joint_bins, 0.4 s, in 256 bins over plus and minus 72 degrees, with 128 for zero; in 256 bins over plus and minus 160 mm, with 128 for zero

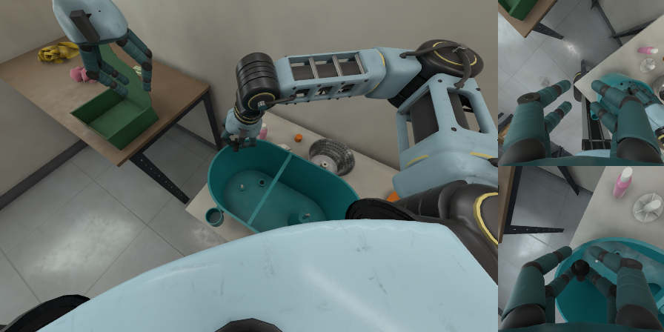R joints 92 43 -88 127 -103 82 19, 412 -75 225, 27 14 -95, -37 -90 -23, 24, tips 19 -20 131, 19 20 131, -19 13 132, -19 -15 133. L joints 126 28 -105 82 -60 97 -38, 489 118 394, 0 0 -100, 0 -100 0, 28, tips 19 22 131, 19 -22 131, -19 -22 131, -19 22 131. Torso joints 715. Base. Camera 116 -19 613, 45 -14 -88, -29 -96 0

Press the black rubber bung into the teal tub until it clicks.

126 133 131 116 133 126 171 55 128 128 128 128 128 128 128 128 128 128 128 128 128 128 128 128 128 128 128 64 128 128 128 128 128 128 128 128 128 128 128 128 126 128 128 128
